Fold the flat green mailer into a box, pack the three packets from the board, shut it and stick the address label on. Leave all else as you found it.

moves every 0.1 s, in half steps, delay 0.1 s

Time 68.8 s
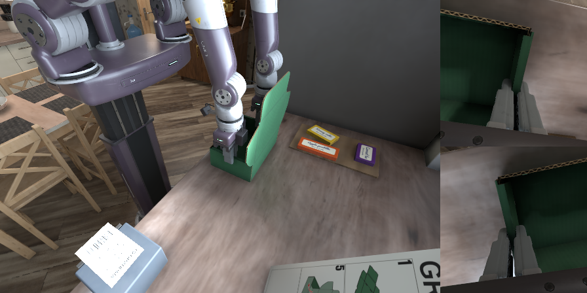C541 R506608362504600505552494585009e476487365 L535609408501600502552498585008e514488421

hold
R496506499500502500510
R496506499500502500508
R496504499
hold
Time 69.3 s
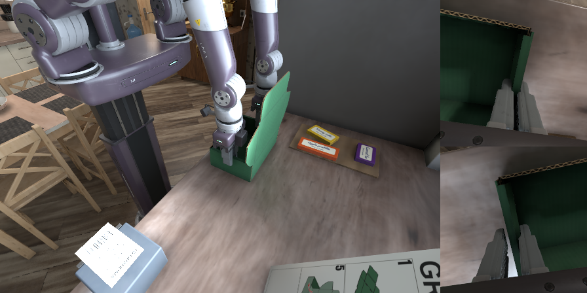C541 R506609362504600505552494585017e476488365 L535609408501600502552498585008e513487421

R496496501494500505504
R496498501484500512500
R496500499474500517505
R499498498469500518500
R499498498475500513500
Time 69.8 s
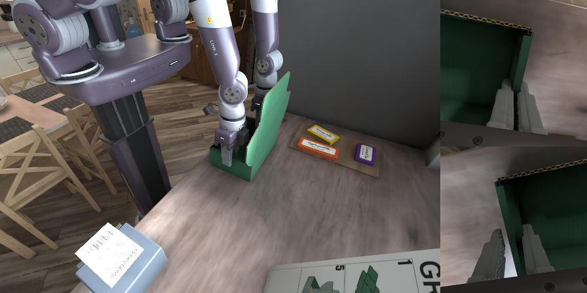C541 R505609362496600495553506585026e478489370 L535609408501600502552498585008e513487421

hold
R496498499
hold
R496498499500500500473
hold
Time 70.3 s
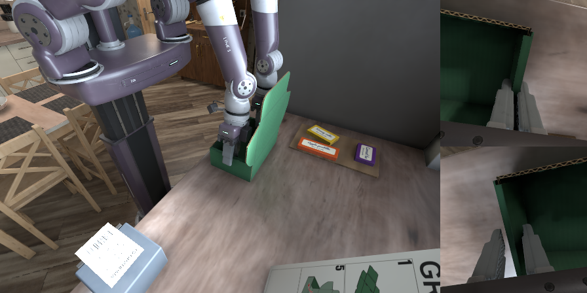C541 R506609362490598485552518584026e479490374 L535609408501600502552498585008e513487421

hold
hold
hold
hold
R496500499502502499500
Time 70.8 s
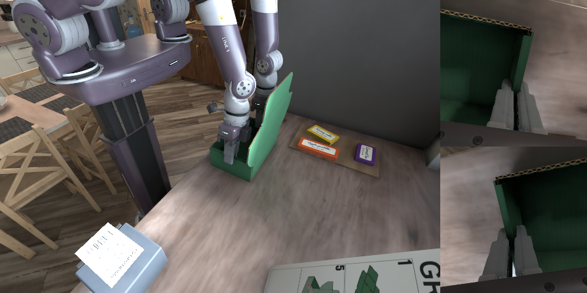C541 R506609362491599486552516584011e479490373 L535609408501600502552498585008e513487421

R498500501513502491500
R498500501521502487500
R498502501526502485500
R498500499518502489500
R499502498508502494500
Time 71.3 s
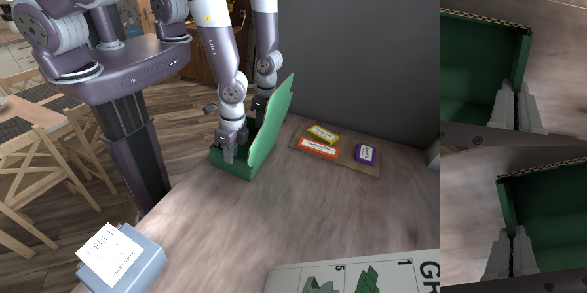C541 R506609363501600502552498585008e477488367 L535609408501600502552498585008e514487422

hold
hold
hold
R500506500490500505500
R500508500479500513500
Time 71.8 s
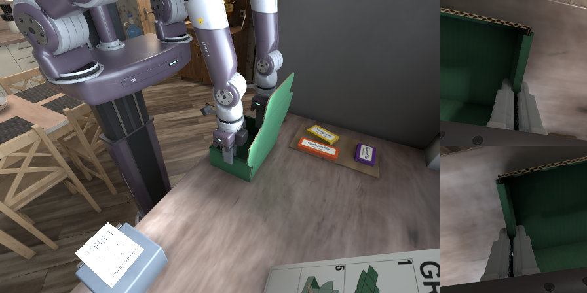C541 R506609363502600504553496585008e476487366 L535609408501600502552498585008e513487421

R500510500472500517500
R498508499467502519500
R496508499467502519500
R496508499471500518500
R496506499479500513500
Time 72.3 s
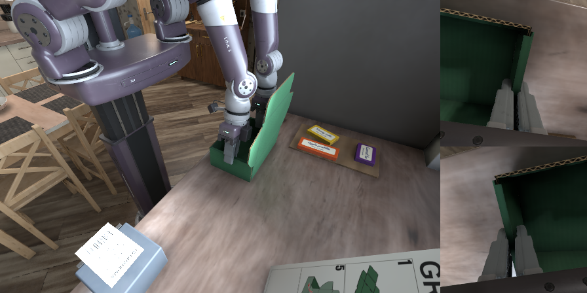C541 R506609362490598484552519583011e479491375 L535609408501600502552497585009e513488421

R498506499490500505519 L499500502504500499523
R498504499500502500500 L499498504512502493500
R498494501504502499500 L501488504521502487500
R501458504507500496500 L498456499519500487500
R501432509509500492500 L495432494513500491500
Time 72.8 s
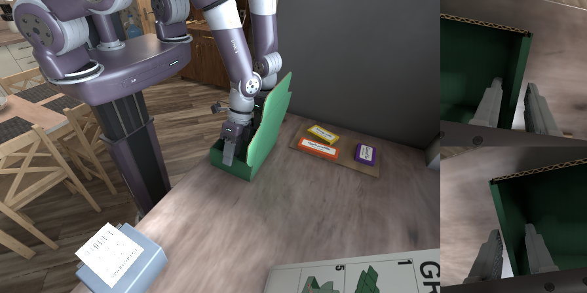C541 R506610362484596475551529581032e480493378 L535609409504600507553492585032e511488419

R500450508 L493450496507500496500
R497484503502500499468 L496484499502500499468
R500506500 L500504500
R502510499 L502508499
R500514500 L500514500
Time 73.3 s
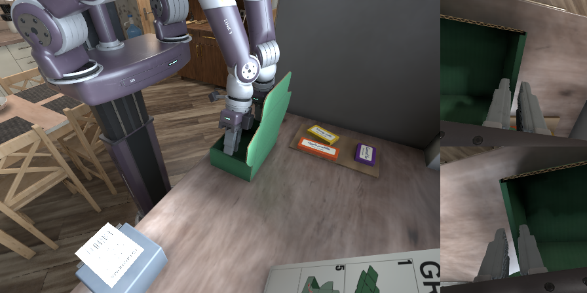C541 R506601363488597480551524582002e477485377 L534601408509599515552483584000e507482418

R496518501 L496520501
R496522501 L493522502
R496520501 L495524503
R496520501 L495526503
R496520499
